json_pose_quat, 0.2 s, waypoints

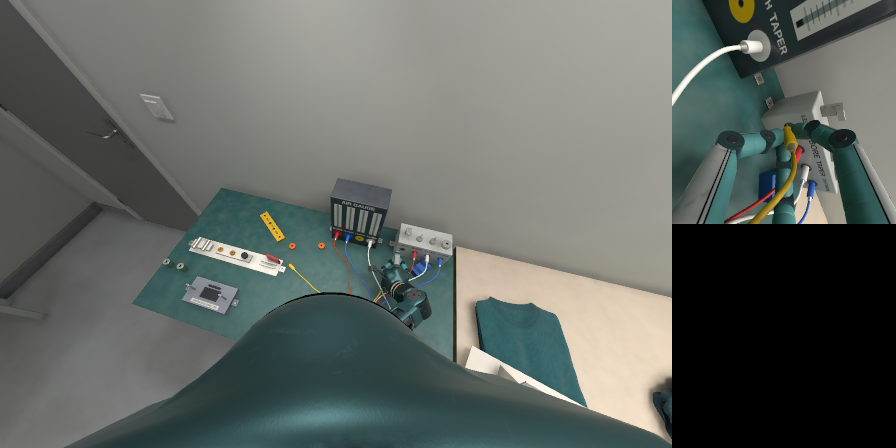R 442 -259 875, 86 -32 -39, -3 -81 59, 5, tips 0 -8 148, 16 9 151, -5 3 148. Base. Camera 100 -5 1651, 55 -4 -83, -7 -100 0
{"arm": {"position": [0.442, -0.259, 0.875], "rotation": [0.276, 0.822, 0.141, 0.477], "gripper": 0.005, "thumb": [0.000, -0.008, 0.148], "index": [0.016, 0.009, 0.151], "middle": [-0.005, 0.003, 0.148]}, "base": [0.000, 0.000, 0.000]}

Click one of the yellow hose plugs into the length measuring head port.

{"arm": {"position": [0.440, -0.279, 0.860], "rotation": [0.299, 0.820, 0.109, 0.476], "gripper": 0.008, "thumb": [0.000, 0.008, 0.138], "index": [-0.008, -0.009, 0.133], "middle": [0.016, -0.009, 0.130]}}
